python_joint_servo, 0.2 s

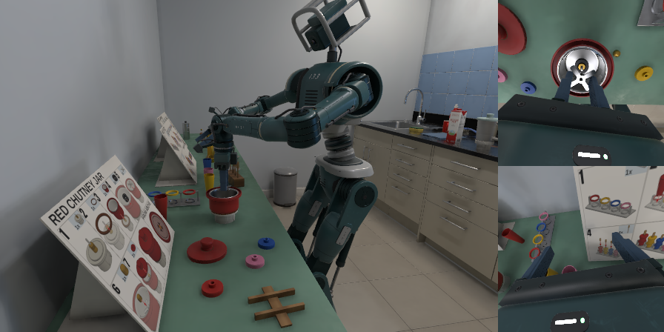R joints 50 63 -67 120 21 -53 -116, 535 -239 204, 81 13 -57, 14 -99 -1, 110. L joints 69 38 -81 97 73 -88 -136, 468 165 129, 0 0 -100, -23 -97 0, 31. Torso joints 444. Base. Camera 557 1110 463, -18 -95 -27, -98 18 0
right.servo_j([0.880, 1.101, -1.176, 2.099, 0.368, -0.919, -2.018])
right.gripper.move(0.110)
left.servo_j([1.210, 0.670, -1.408, 1.690, 1.281, -1.542, -2.370])
left.gripper.move(0.031)
torso.move(0.444)
base.move(0.000, 0.000, 0.000)

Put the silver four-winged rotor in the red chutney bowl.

left.servo_j([1.181, 0.660, -1.417, 1.663, 1.261, -1.506, -2.383])
left.gripper.move(0.017)
